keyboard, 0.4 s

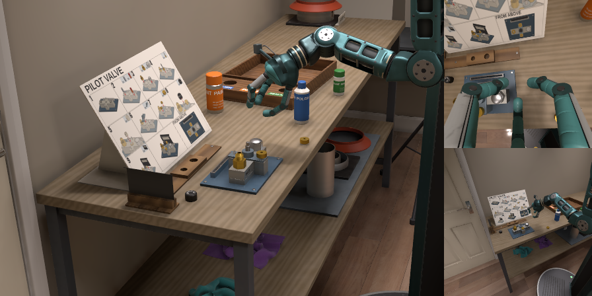R 77 645 1738, -53 84 14, 76 39 52, 39, tips 0 -28 152, 24 14 152, -24 14 152. Base. Camera 1636, -1 40 91, 100 3 0

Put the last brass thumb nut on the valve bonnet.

B -11 0 1.4
